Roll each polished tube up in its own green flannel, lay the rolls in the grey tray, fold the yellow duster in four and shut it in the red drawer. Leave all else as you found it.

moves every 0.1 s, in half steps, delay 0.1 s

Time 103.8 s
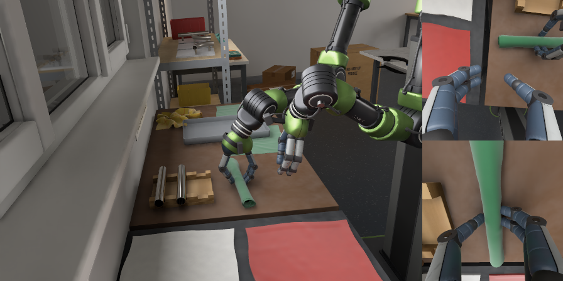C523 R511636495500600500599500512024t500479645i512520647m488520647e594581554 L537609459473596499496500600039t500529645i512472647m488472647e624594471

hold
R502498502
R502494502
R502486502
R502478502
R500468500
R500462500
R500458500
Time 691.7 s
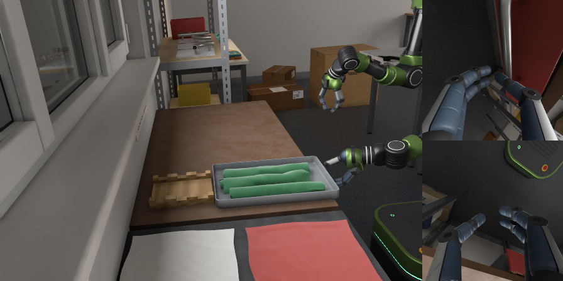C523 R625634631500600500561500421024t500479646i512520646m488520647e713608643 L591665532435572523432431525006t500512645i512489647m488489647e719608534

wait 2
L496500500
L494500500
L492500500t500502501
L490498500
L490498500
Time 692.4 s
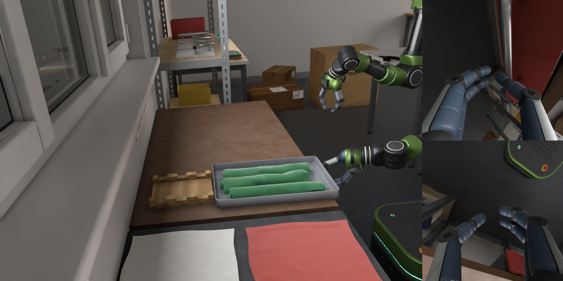C523 R625634631500600500561500421024t500479646i512520646m488520647e713608643 L590665532435572523432431525006t500513646i512489647m488489647e718608534

L490498500t500502501
L490498500
L492498500
L492498500
L492498500
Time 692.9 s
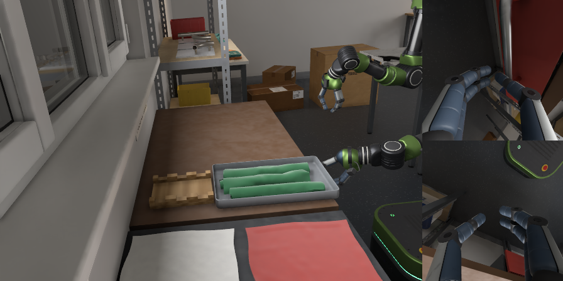C523 R625634631500600500561500421024t500479646i512520646m488520647e713608643 L588665532435572523432431525006t500513646i512489647m488489647e716607534

L490498500
L490498500t500501500
L490500500
L490500500
L490500500
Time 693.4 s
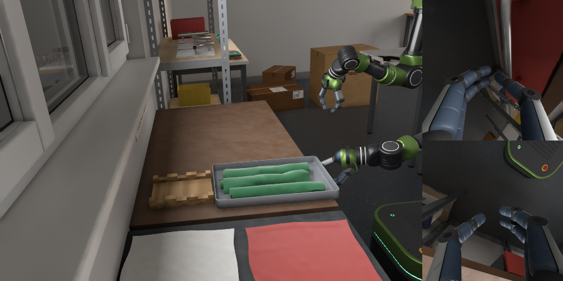C523 R625634631500600500561500421024t500479646i512520646m488520647e713608643 L586665532435572523432431525006t500512645i512489647m488489647e714607533

L490498502
L492498502
L492498500t500502501
L492498500
L490498500
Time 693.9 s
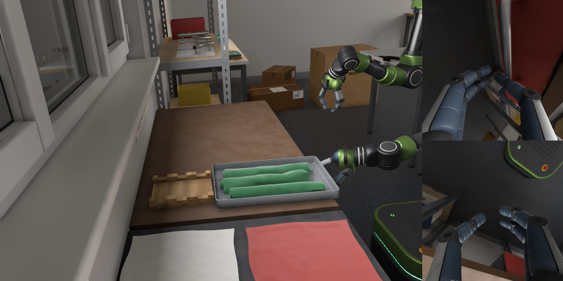C523 R625634631500600500561500421024t500479646i512520646m488520647e713608643 L585665532435572523432431524006t500512645i512489647m488489647e712607533

L490498500
L490498500
L490500500
L492500500
L490500500t500503501
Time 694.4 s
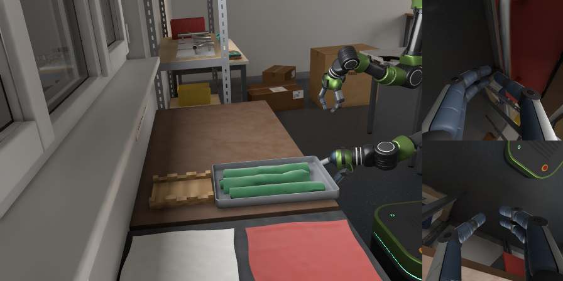C523 R625634631500600499561500421024t500479646i512520646m488520647e713608643 L583665532435572523432431525004t500510645i512489647m488489647e710606532

L488500499t500504501
L488498499t500505502
L500500500
Lt500508503
L502500500t500509503
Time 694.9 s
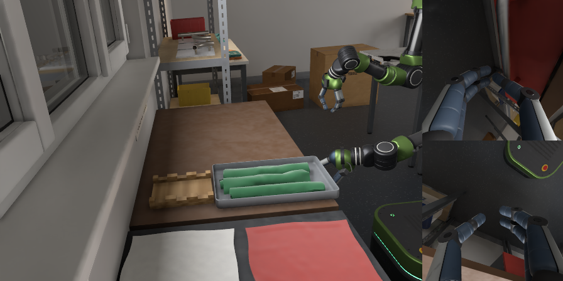C523 R625634631500600499561500421024t500479646i512520646m488520647e713608643 L583665532435572524432431525003t500509645i512489647m488489647e710606532

Lt500509503
hold
hold
L504496500t500508502
R502500500500502500500 L512494503
L526492503t500508502
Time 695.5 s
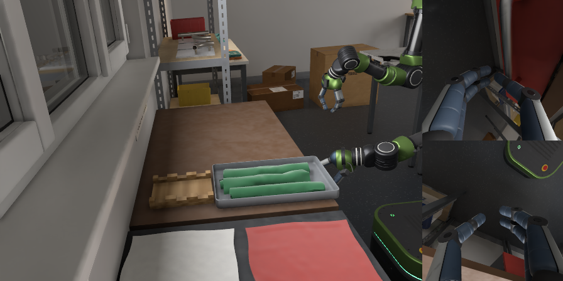C523 R625634631500600500561500420024t500479646i512520646m488520647e713608643 L584665532435572523432431525007t500513646i512489647m488489647e711607533

R502502502500504500500 L540488504
R500502502500506500500 L552488504496504502500t500503501
R500502502500508500500 L554488504494508502500t500501499i500495500m500495500
R500502502500508500500 L548488506488516501500i500494500m500494500
R500504502500508500500 L538488508482524503500t500500498
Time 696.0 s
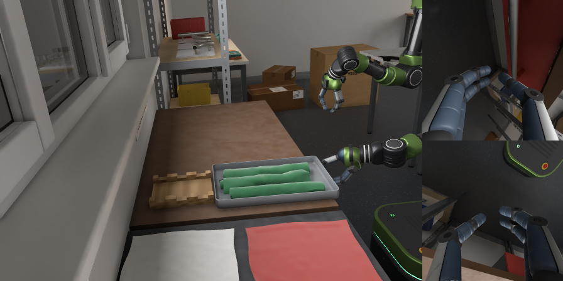C523 R625634631500600499558500418024t500479646i512520646m488520647e712608643 L592663532435573523433431529016t500519646i512486647m488486647e719608534

R500504502500508500500 L526488509478532503500t500499499
R500504502500508500500 L520488511474536503500
R500504500500508500500 L514488511472538503500m500499500
R500504500500508500500 L511488512470540503500
R500504500500508500500 L512488511470540503500
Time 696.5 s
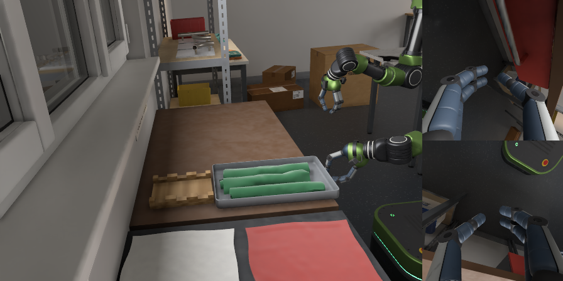C523 R624635632500600500553500415024t500479646i512520646m488520647e711607643 L596661534439576525444437554018t500518645i512483647m488483647e720608534

R500502502500508500500 L512488511470540503500
R500502502500508500500 L512490511470540503500
R500502502500508500500 L512490511470540503500
R500504502500508500500 L511488513470542503500
R500504502500508502500 L511488513470542503500
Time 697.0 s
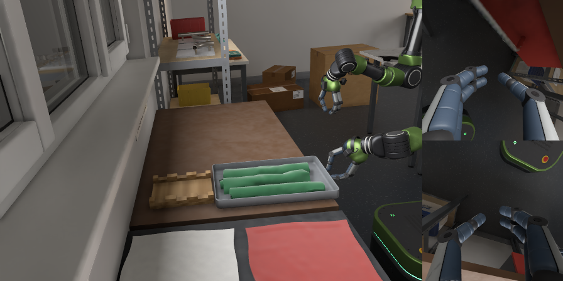C523 R624636632500600500548500413024t500479646i512520646m488520647e710607643 L598660536444579525463450579018t500518645i512483647m488483647e717608533

R500504502500508502500 L511488513470542503500
R502504502500508500500 L511488513470540503500
R502504500500508500500 L511488513470540503500
R500502500500508500500 L511488513470540505500
R500502500500508500500 L511488513470540503500
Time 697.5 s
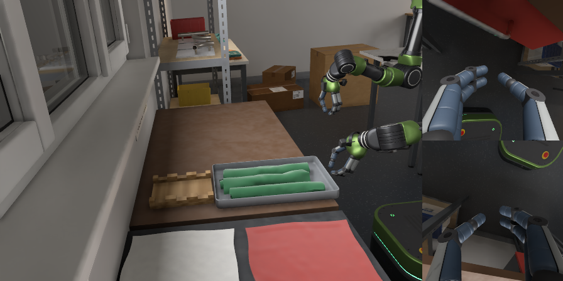C523 R624637632500600500544500410024t500479646i512520646m488520647e710607642 L600658539449583522488467594018t500518645i512483647m488483647e714607533

R500504502500508500500 L511488512470540503500
R502504502500508500500 L511488513470540503500
R500504502500508500500 L511488512470540503500
R500502502500508500500 L511488512470540503500
R500502502500508500500 L511490512468540503500
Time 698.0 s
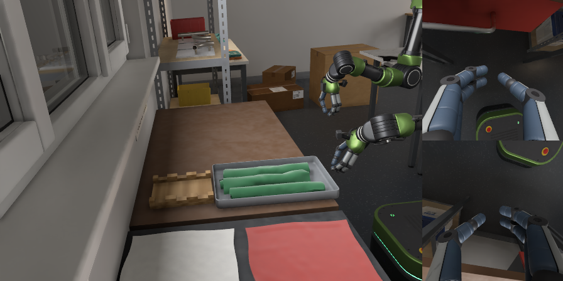C523 R623638632500600500539500408024t500479646i512520646m488520647e709607642 L602656541452586518515487598018t500518645i512483647m488483647e710606533

R500504502500508500500 L511488512468540503500
R500504500500508500500 L511488512470540503500
R500504500500508500500 L511488512470540503500
R500502500500508500500 L513490513470540503500
R500502502500508500500 L513488513470540503500
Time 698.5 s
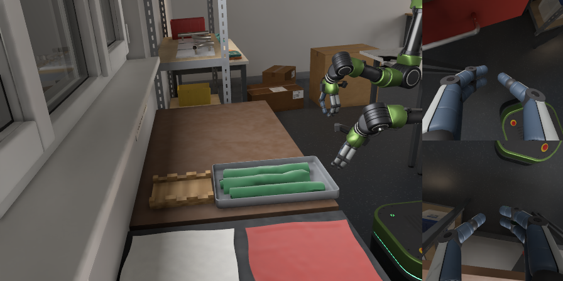C523 R623639632500600500534500406024t500479646i512520646m488520647e708607642 L604654543455588513540508591018t500518645i512483647m488483647e708606533

R500502502500508500500 L513488513470540503500
R500504502500508500500 L513488513470540503500
R500504502500508500500 L511490512470540503500
R502504502500508500500 L511490512470540503500
R502504502500508500500 L511490512468540503500
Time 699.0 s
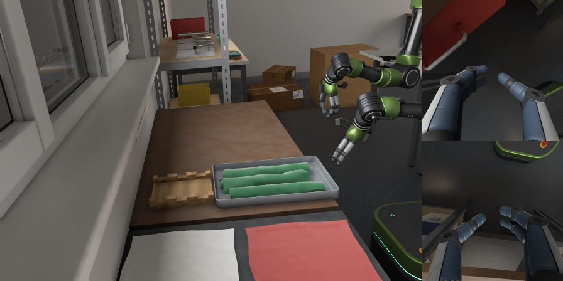C523 R623640632500600500528500404024t500479646i512520646m488520647e707607642 L606652545455589506564527572018t500518645i512483647m488483647e706606535

R502504502500508500500 L513488513468540503500
R500504500500508500500 L513488513470540503500
R500502500500508500500 L513488515472536503500
R500502500500508500500 L513490517476528501500
R500502502500508500500 L515488521484516495500
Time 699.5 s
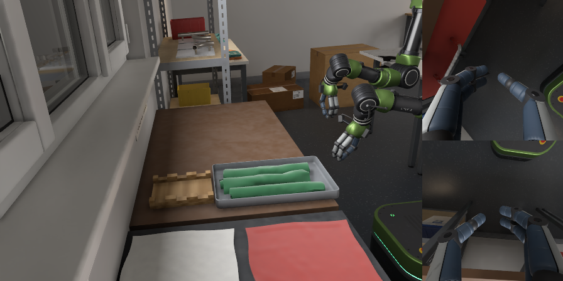C523 R623640632500600500523500403024t500479646i512520646m488520647e706607641 L609650547454589500577539550018t500518645i512483647m488483647e706606537

R500504502500508500500 L515486525492502492500
R500504502500508500500 L517486529503486486500
R500504500500508500500 L517486533511472484500
R500502500500508500500 L519484535515464481500
R500502500500508502500 L519484535519460481500
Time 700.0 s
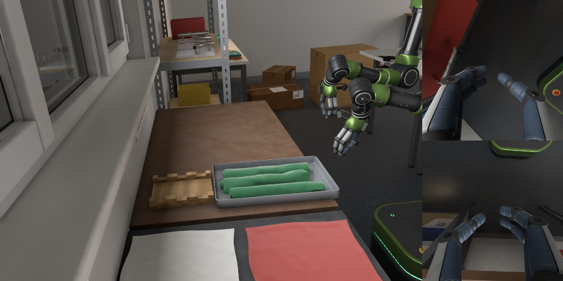C523 R622642633500600500518500402024t500479646i512520646m488520647e705606641 L612648554463593498575531559018t500518645i512483647m488483647e705605538

R500502502500508502500 L518484537519460479500
R500504502500508500500 L518484537519458479500
R500504502500508500500 L518484537519458479500
R500504500500508500500 L518484537519458481500
R500504500500508500500 L518484537519458481500
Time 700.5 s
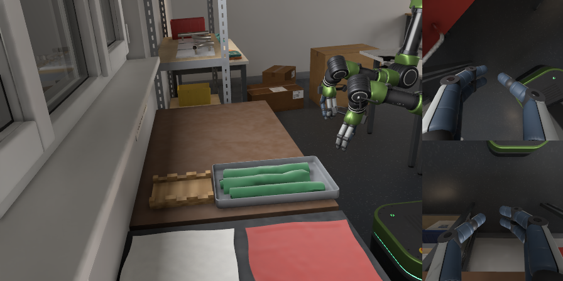C523 R622642633500600500513500401024t500479646i512520646m488520647e705606641 L615645560475597500560515578018t500518645i512483647m488483647e703605539

R502504500500508500500 L520484537521458481500
R502502502500508500500 L521484535521458479500
R500502502500508500500 L521484535521458481500
R500502502500508500500 L519484535519458481500
R500504502500508500500 L519484535519458481500
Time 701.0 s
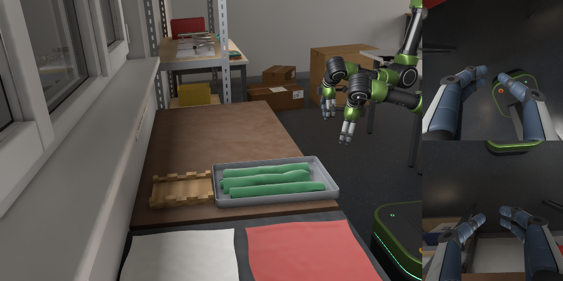C523 R622643633500600500507500400024t500479646i512520646m488520647e704606641 L619642567487599508536497593018t500518645i512483647m488483647e704605539

R500504500500508500500 L519484535519458479500
R500504500500508500500 L521484535519458479500
R500502500500508500500 L519486533519462481500
R500502500 L517488529517466485500
R502502502500506500500 L513490523512474489500
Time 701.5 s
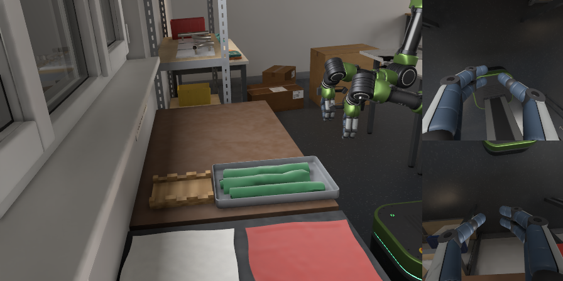C523 R622644633500600500502500400024t500479646i512520646m488520647e703606641 L622640574497598517509483598018t500518645i512483647m488483647e707606539

L509492516508480490500
R502500500 L508494510
hold
hold
hold
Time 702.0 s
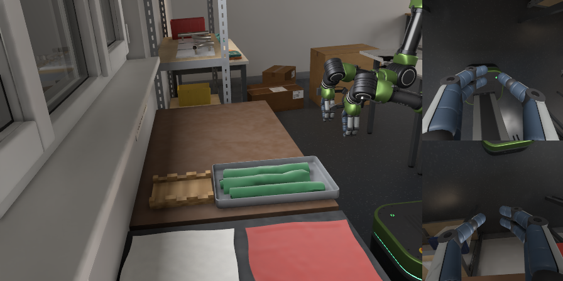C523 R622644633500600500500500400024t500479646i512520646m488520647e703606640 L624639576499598521500479598018t500518645i512483647m488483647e708606539

hold
hold
hold
L502502498
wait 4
R502494500 L500494500
R502482500e498484500 L500482500e498484500
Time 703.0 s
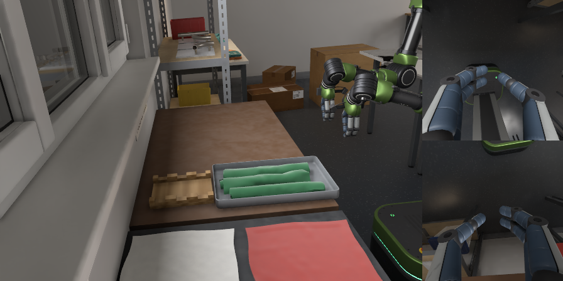C523 R622644633500600500500500400024t500479646i512520646m488520647e703606640 L624639576500598521500479598018t500518645i512483647m488483647e708606539

R502466500e498466500 L500464500e498466500
R502446500e498450500 L502446500e500450500
R502432500e496442500 L502432500e498442500
R502430500e496440500 L504430500e498440500
R500432500e496440500 L502432500e498440500
